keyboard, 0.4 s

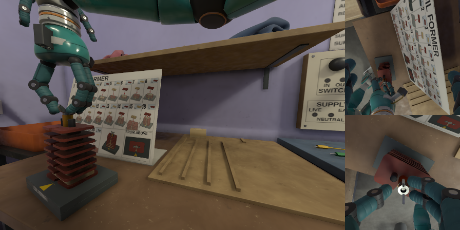R -220 6 240, -1 100 -3, 100 1 6, 22, tips 0 -24 145, 12 15 146, -12 17 146. L -319 -219 361, 4 99 14, 59 -14 79, 126, tips 0 75 145, 12 -74 147, -12 -74 147. Base. Head -3 6. Camera 182, 0 10 100, 100 0 0

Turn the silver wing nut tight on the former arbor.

R> x13 thumb 0 6 0 index 0 -6 0 middle 0 -5 0
